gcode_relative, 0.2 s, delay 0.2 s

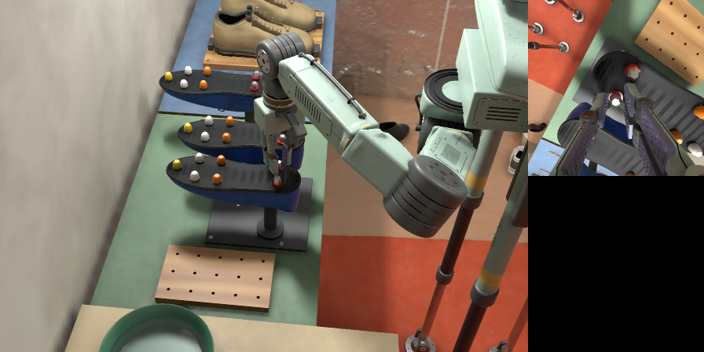R 554 54 962, 0 0 -100, 84 55 0, 22. Base. Camera 467 1027 1869, 9 -71 -70, -99 -12 0

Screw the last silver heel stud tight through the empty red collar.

G91 G1 X0.0 Y0.0 Z-0.9 A0.0 B0.0 C23.1 S21.7
